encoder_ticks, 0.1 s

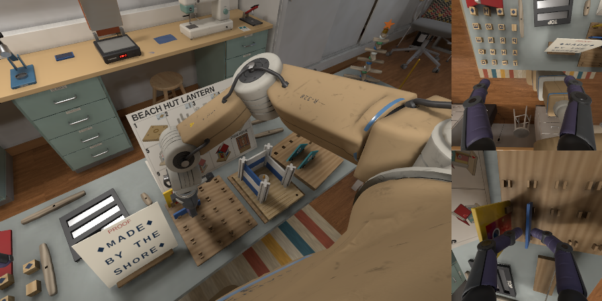R joints 80 12 -118 86 -56 -21 -12, 410 -154 56, 22 -2 -98, -97 7 -22, 14, tips 0 -16 145, 0 15 146. L joints 121 31 -102 116 -83 25 -97, 345 223 344, 0 0 -100, 0 -100 0, 126, tips 0 75 146, 0 -74 147. Torso joints 607. Base. Head -38 48. Camera 78 -48 678, 52 -41 -75, -62 -79 0
2962,2185,702,3032,1406,1814,1913,14,0,-16,145,0,15,146,3426,2406,891,3362,1102,2335,943,126,0,75,146,0,-74,147,607,0,0,2048,1615,2596

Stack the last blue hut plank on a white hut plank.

2932,2173,690,2993,1434,1805,1889,6,0,-12,146,0,11,147,3426,2406,891,3362,1102,2335,943,126,0,75,146,0,-74,147,607,0,0,2048,1615,2596
